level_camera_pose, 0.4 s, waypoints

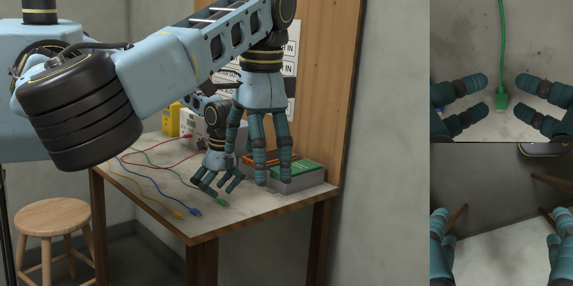R 66 237 642, 0 100 0, -29 0 96, 112, tips 19 -66 131, 19 66 131, -19 66 131, -19 -66 131. L 18 504 1088, -3 100 4, 81 0 59, 25, tips 19 20 109, 19 -20 109, -19 -21 109, -19 21 109. Base. Camera 520, 1 32 95, 100 -2 0
R517559410500600500471500596112t500500500i500500500m500500500r500500500 L505626522497600504581500559025t500500500i500500500m500500500r500500500 B500500500

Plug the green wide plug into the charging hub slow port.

R517559411500600500471500596112 L505633522497600504580500560025i500499500
